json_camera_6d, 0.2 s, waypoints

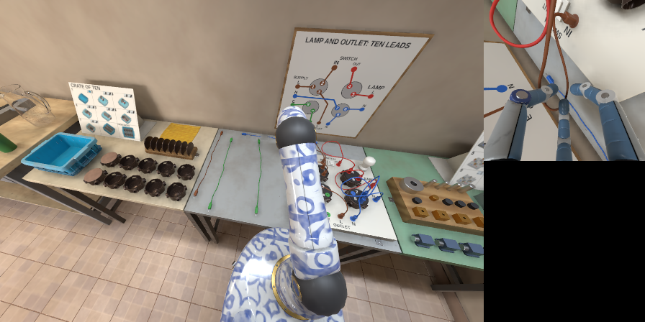R 348 -101 874, 58 32 75, -81 28 51, 22, tips 0 -20 147, 17 10 146, -15 8 146. Base. Head 12 52. Camera 716, 0 -62 -78
{"arm": {"position": [0.348, -0.101, 0.874], "rotation": [0.051, 0.904, -0.424, -0.811, 0.285, 0.511], "gripper": 0.022, "thumb": [0.000, -0.020, 0.147], "index": [0.017, 0.010, 0.146], "middle": [-0.015, 0.008, 0.146]}, "base": [0.000, 0.000, 0.000], "head": [0.202, 0.900]}

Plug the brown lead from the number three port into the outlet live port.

{"arm": {"position": [0.368, -0.127, 0.905], "rotation": [0.367, 0.764, -0.531, -0.728, 0.591, 0.347], "gripper": 0.024, "thumb": [0.000, -0.020, 0.147], "index": [0.017, 0.009, 0.147], "middle": [-0.017, 0.010, 0.147]}, "base": [0.000, 0.000, 0.000], "head": [0.202, 0.900]}
